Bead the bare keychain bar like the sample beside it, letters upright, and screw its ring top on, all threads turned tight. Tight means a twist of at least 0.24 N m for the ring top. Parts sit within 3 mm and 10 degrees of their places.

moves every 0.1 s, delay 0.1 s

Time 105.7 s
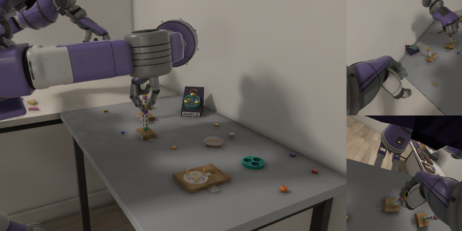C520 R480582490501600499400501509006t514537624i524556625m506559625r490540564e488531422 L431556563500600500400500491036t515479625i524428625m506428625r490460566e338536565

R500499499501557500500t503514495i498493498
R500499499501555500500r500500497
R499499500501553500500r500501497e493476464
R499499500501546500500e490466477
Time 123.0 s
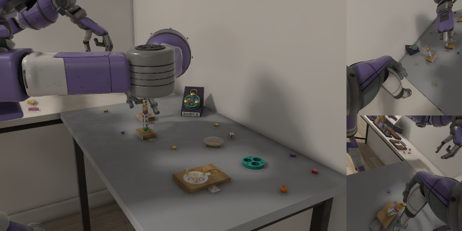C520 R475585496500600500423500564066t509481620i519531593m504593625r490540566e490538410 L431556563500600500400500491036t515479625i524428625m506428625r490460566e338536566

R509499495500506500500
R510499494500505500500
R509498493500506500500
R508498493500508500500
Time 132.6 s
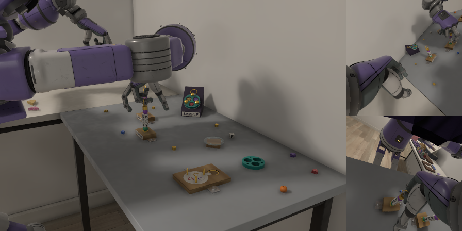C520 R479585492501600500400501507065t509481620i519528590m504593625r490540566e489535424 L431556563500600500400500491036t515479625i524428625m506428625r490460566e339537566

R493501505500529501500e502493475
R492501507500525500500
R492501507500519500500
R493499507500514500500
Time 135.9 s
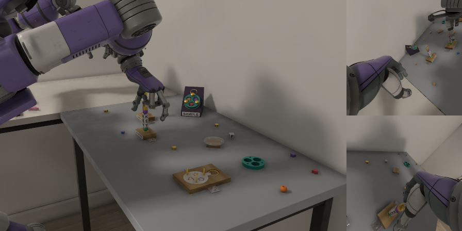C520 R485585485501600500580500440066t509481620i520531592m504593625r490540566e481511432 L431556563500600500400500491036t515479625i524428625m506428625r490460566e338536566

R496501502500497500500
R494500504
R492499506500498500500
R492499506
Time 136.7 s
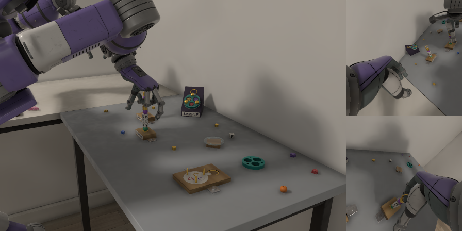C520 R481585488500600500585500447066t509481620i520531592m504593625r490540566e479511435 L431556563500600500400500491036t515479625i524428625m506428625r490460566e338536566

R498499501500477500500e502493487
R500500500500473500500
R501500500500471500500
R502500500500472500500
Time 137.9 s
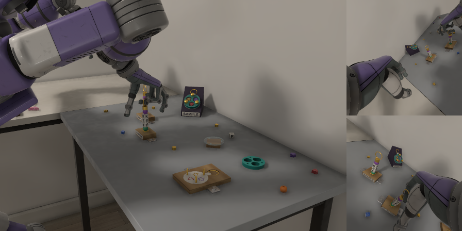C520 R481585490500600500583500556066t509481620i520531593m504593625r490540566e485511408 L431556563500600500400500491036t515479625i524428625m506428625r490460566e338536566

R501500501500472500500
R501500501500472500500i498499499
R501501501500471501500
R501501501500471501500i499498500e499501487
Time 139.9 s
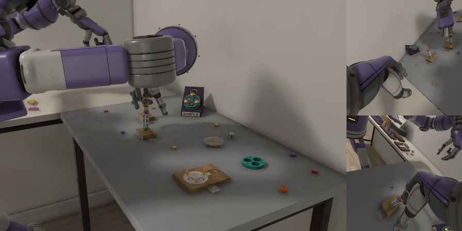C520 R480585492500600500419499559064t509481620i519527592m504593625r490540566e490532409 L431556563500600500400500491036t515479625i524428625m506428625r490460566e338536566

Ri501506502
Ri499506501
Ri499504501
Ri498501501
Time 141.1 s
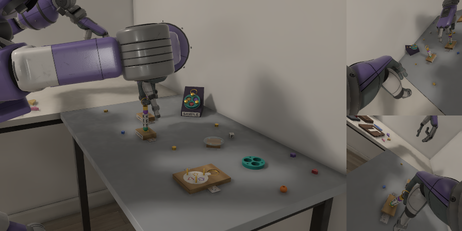C520 R481585492500600500464501593064t509481620i519526591m504593625r490540566e488526398 L431556563500600500400500491036t515479625i524428625m506428625r490460566e338536566

R501501507500531501500i500506502
R502501510500526501500i500506503
R504501511500521500500i500506503e500495512
R504499511500516500500i500501501e503505510
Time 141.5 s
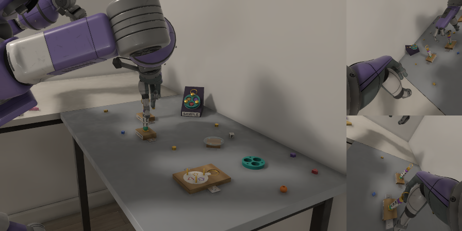C520 R482585495500600500508500600067t509481620i519532593m504593625r490540566e486515399 L431556563500600500400500491036t515479625i524428625m506428625r490460566e339537566

R504497508501511500500i500497500e501501507
R502493505e499497505
R500490503500501500500
R500489501i500499499
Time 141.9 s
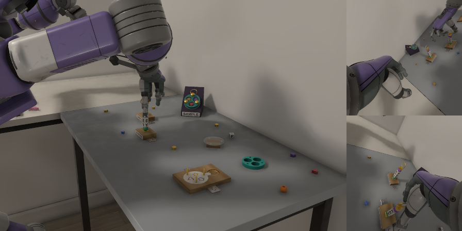C520 R483584498500600500524500597067t509481620i519533594m504593625r490540566e486515403 L431556563500600500400500491036t515479625i524428625m506428625r490460566e339536566

R500490500
R501487500
R500486500
R500487499
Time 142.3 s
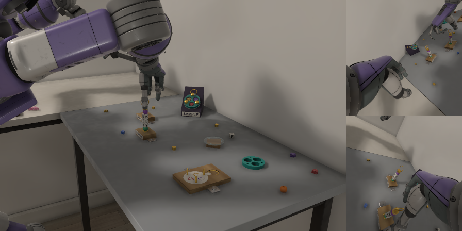C520 R483579499500600500525500597066t509481620i519531593m504593625r490540566e486513402 L431556563500600500400500491036t515479625i524428625m506428625r490460566e338536566

R500491500
R500496500
hold
R500500500
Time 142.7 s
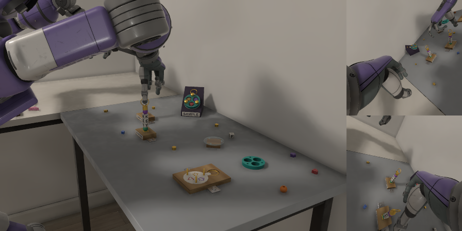C520 R483575498500600500525500597066t509481620i519531593m504593625r490540566e485512401 L431556563500600500400500491036t515479625i524428625m506428625r490460566e338536566

hold
Lt500501500i500498501
Lt500507501i499490502m499509495
Lt500519501i496478501m499525477
Lt500526500i493474499m500526462
Lt500525498i493478497m501517461
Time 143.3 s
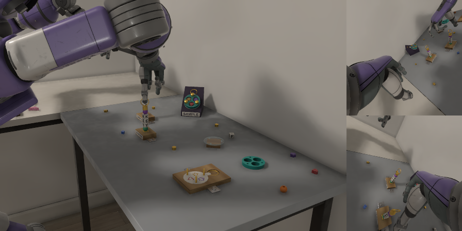C520 R483575498500600500525500597066t509481620i519531593m504593625r490540566e485512401 L431556563500600500400500491047t515491626i522412627m505446611r490460566e338536566

Lt500517497i495487497m501506475
Lt500508498
Lm500501494
Lm500500495
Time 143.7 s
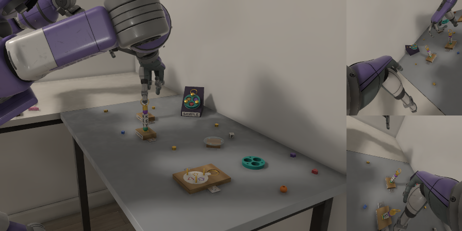C520 R483575498500600500525500597066t509481620i519531593m504593625r490540566e485512401 L431556563500600500400500491071t515512623i515396624m506457579r490460566e338536566

L503502496498499500500t500495501i500505501
L508507489494496499500t500489501i500511501
L513512481490494498500t500487501i500512500
L516515475487492498500t500487500i500508499
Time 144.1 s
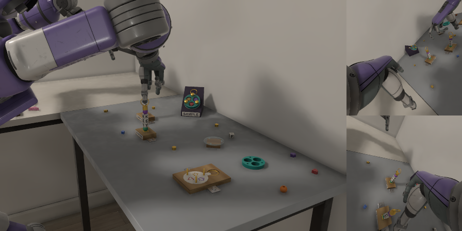C520 R483575498500600500525500597066t509481620i519531593m504593625r490540566e485512401 L433558560501600494401500487059t515505624i515405626m506457574r490460566e339537566

L518518472485491497500t500488500i500508499
L519518472485490496500t500487500i500511500
L519519471485490496500t500487500i500513500
L519518471485490496500t500488500i500513500
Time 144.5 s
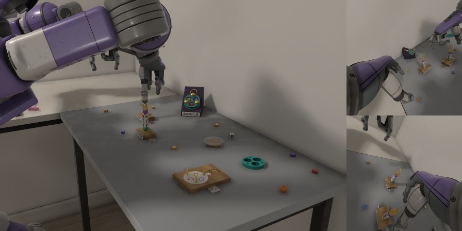C520 R483575498500600500525500597066t509481620i519531593m504593625r490540566e485512401 L441565548507596474403500474037t515489624i515417625m506457574r490460566e342538567

L518519471485490495500t500491500i500505500
L518519472486490494500t500499500i500504500
L518519471486490493500t500499500i500503500
L518519471486490493500t500501500i500501500
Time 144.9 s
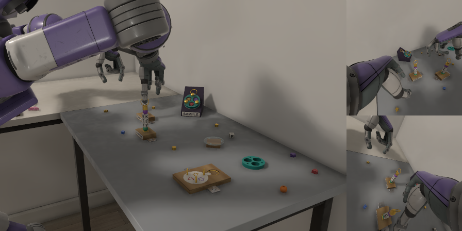C520 R483575498500600500525500597066t509481620i519531593m504593625r490540566e485512401 L449573535518588456408500460024t515480624i515426625m506457574r490460566e345541568

L518518471486491493500t500495499i500505499m500500499r500500499
L518519471487491492500t500498500i499501500m500499500r500499500
L518520470487490491500t500498500i500502500r500499500e516516502
L518519470487490491500t500494499i500505499m500500498r500500498
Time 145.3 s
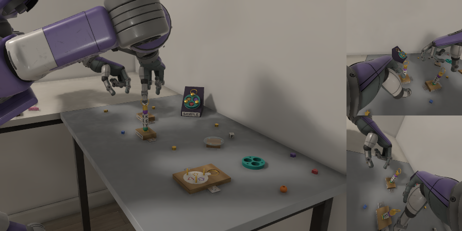C520 R483575498500600500525500597066t509481620i519531593m504593625r490540566e485512401 L457580522534575444414500449021t515478624i515429625m506457574r490460566e350547569

L517518470487490491500t500499500i500501500m500500501r500501500
L516518472488491491500t500495499i500505499m500500499r500500499
L516514475492493493500t500503501i500497501m500500502r500500501
L518509478496496496500m500500501r500500501
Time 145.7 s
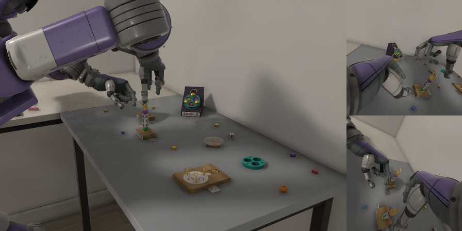C520 R483575498500600500525500597066t509481620i519531593m504593625r490540566e485512401 L464588509550559437421499438016t515475624i515432625m506457573r490460565e359558568

L518506479499498499500
L518506479
L518506479e530516492
L518506479e530514491
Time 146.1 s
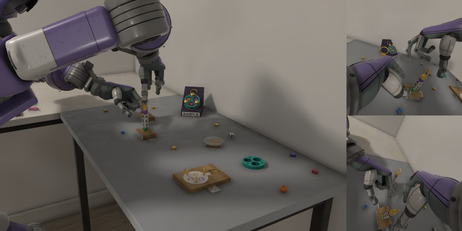C520 R483575498500600500525500597066t509481620i519531593m504593625r490540566e485512401 L472590500552557437423500436020t515478625i516429625m506457574r490460566e370569565

L517505481
L514505484
L510503488
hold
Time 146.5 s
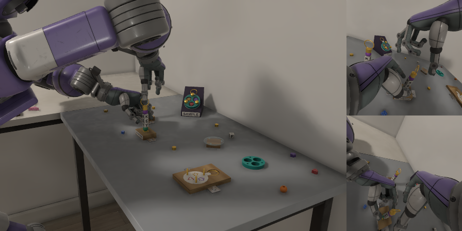C520 R483575498500600500525500597066t509481620i519531593m504593625r490540566e485512401 L478593492552557437423500436020t515478625i516429625m506457574r490460566e381575560

hold
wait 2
Lt500496500i499503500
Lt500494500i499505500
Lt500494500
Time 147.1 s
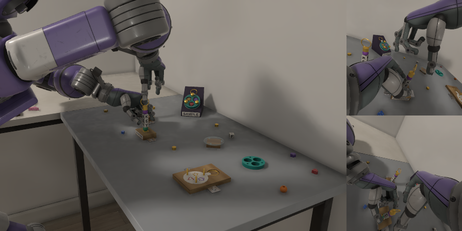C520 R483575498500600500525500597066t509481620i519531593m504593625r490540566e485512401 L479593491552557437423500436019t515477625i515429626m506457574r490460566e383576559

Lt500495500i500506500
Lt500495500i501506500
Lt500496500i501506500
Lt500495500i501506500
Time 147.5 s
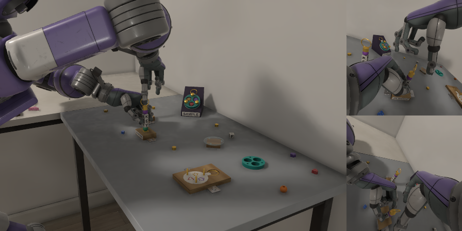C520 R483575498500600500525500597066t509481620i519531593m504593625r490540566e485512401 L479593491552557437423500436009t515470625i515436626m506457574r490460566e383576559

Lt500495500i500506500
Lt500495500i500506500
Lt500495498i500506498
Lt501485494i503515494m500500497r500499498
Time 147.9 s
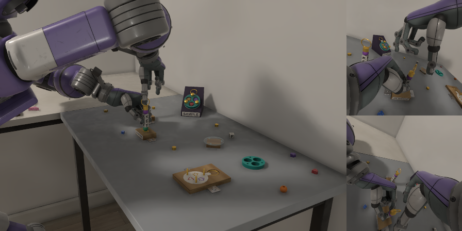C520 R483575498500600500525500597066t509481620i519531593m504593625r490540566e485512401 L479592491552557437423500436003t515467625i515441626m506457574r490460566e383576559

Lt502476490i504523489r500500497
Lt503474489i505524489m500500497
Li503524489m500500497r500500497
Lm500500497r500500497
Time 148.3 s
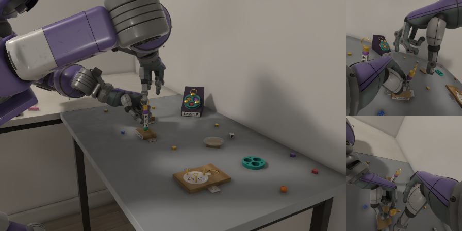C520 R483575498500600500525500597066t509481620i519531593m504593625r490540566e485512401 L479593491552557437423500436001t515465624i519443626m506457571r490460563e383576559

Lm500500497
Lm500500497r500500497
hold
Lm500500497r500499497
hold
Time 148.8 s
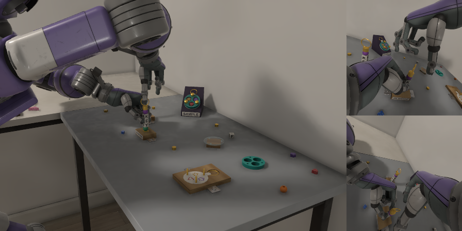C520 R483575498500600500525500597066t509481620i519531593m504593625r490540566e485512401 L479593491552557437423500436001t515465624i516442625m506456567r490459559e383576559

Lt504475490m500500497r500499498
L501500500500502500500
L501500501500505500500
L501500501500507500500m500499498r500499499
L501500501500510500500
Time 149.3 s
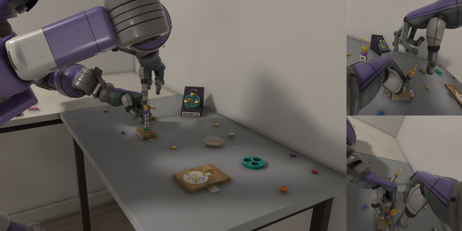C520 R483575498500600500525500597066t509481620i519531593m504593625r490540566e485512401 L479593491550557435421500439001t515465624i516442625m506456564r490458557e383575560

L501500501500513500500
L502500501500514500500
L502500501500515500500
L502500501500515500500e505473509
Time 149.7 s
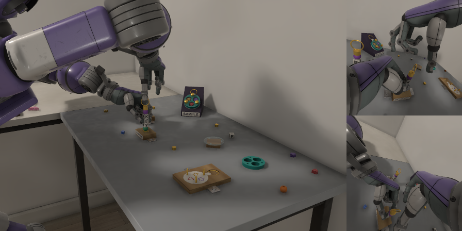C520 R483575498500600500525500597066t509481620i519531593m504593625r490540566e485512401 L479593491539557428412500453002t516465624i516443625m506455562r490457556e382569563

L502500501500514500500
L501500501500512500500
L501500500500509501500
L501499500500506501500
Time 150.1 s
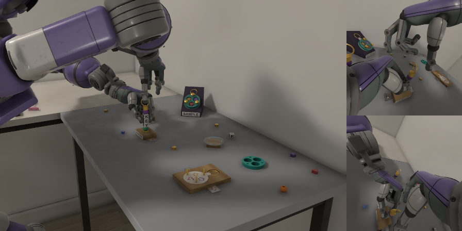C520 R483575498500600500525500597066t509481620i519531593m504593625r490540566e485512401 L480593491524557422404500471002t517466624i516443625m506455562r490457556e384559566

Lt500474489
hold
L499500500500501500500
hold
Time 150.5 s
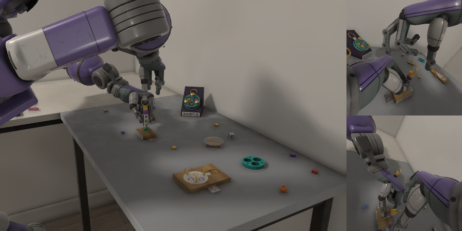C520 R483575498500600500525500597066t509481620i519531593m504593625r490540566e485512401 L480593492520558421403500476002t517466624i516443625m506455562r490457556e386556566

L500500500
Lt500480493i503518493
Lt500493498i501506498
Lt500501500i500499500
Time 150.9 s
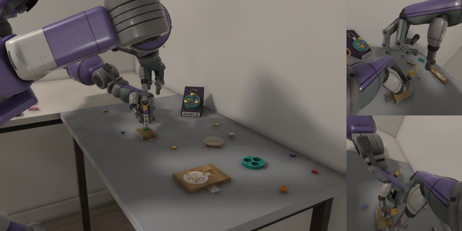C520 R483575498500600500525500597066t509481620i519531593m504593625r490540566e485512401 L480593492519557420403500476002t517466625i516443625m506455562r490457556e386555566

Lt500501500
Lt500501500i500498500
Lt500501500i500498500
Lt499505499i499494500m500500502r500501502
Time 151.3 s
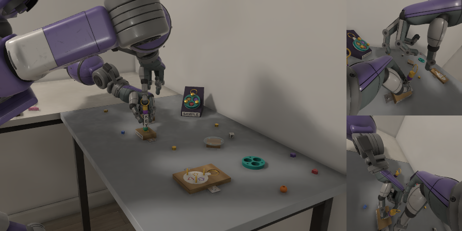C520 R483575498500600500525500597066t509481620i519531593m504593625r490540566e485512401 L480593492519557420403500476006t517469625i516441625m506455562r490457556e386555566

Lt499510499i499487500r500501505
Lm500500505r500502506
Lt499506500m500501508r500502506
Li500498500m500502508r500501505
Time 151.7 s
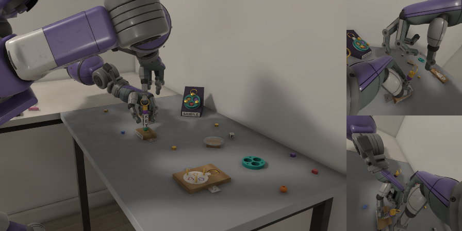C520 R483575498500600500525500597066t509481620i519531593m504593625r490540566e485512401 L480593492519558420403500476019t516477624i515430625m506455565r490459560e386555566

Lm500501506r500500504
L500499500m500500502
Lm500499502
hold
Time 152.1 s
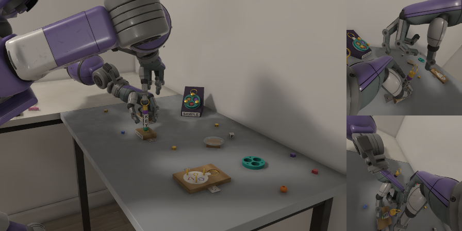C520 R483575498500600500525500597066t509481620i519531593m504593625r490540566e485512401 L480593492519557420403500477022t516479624i515427625m506457573r490460566e386555566

hold
L499500500500499500500
L498500500500496500500
L498500502500492500500
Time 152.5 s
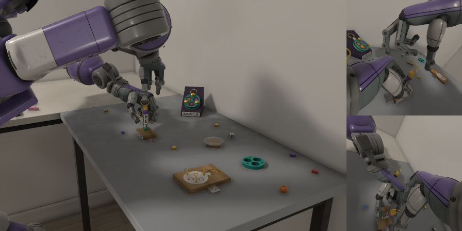C520 R483575498500600500525500597066t509481620i519531593m504593625r490540566e485512401 L480592491520558421403500475022t516479624i515428625m507456574r490460566e386555567

L496499506500488500500
L493497510500485500500
L488496514500483500500
L484495516500482499500
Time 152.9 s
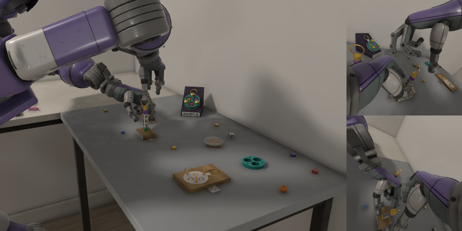C520 R483575498500600500525500597066t509481620i519531593m504593625r490540566e485512401 L478591495534558426409500458022t516479624i515428625m507456574r490460566e380563566

L480494518500484499500
L478494520499486500500
L477494521500490500500
L478493522501495501500
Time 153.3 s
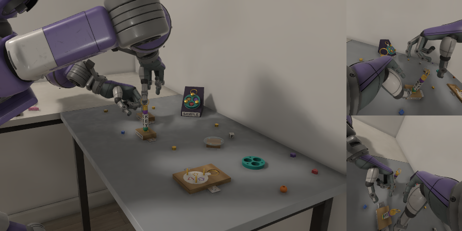C520 R483575498500600500525500597066t509481620i519531593m504593625r490540566e485512401 L470589503550557435421500439022t516479624i515428625m507456574r490460566e369566566

L480489525505501504500
L482484528509507507500
L482481530512509509500
L482481530512510509500
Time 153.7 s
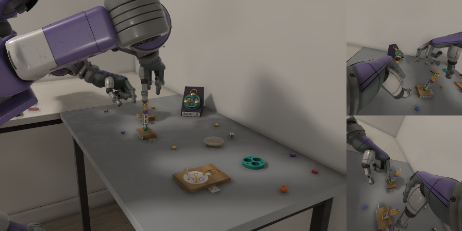C520 R483575498500600500525500597066t509481620i519531593m504593625r490540566e485512401 L461584514544566439419500441022t515479624i515428625m507456574r490460566e357555568

L482480530513510509500
L482481530513510508500
L482480530514510508500
L482481529514510507500
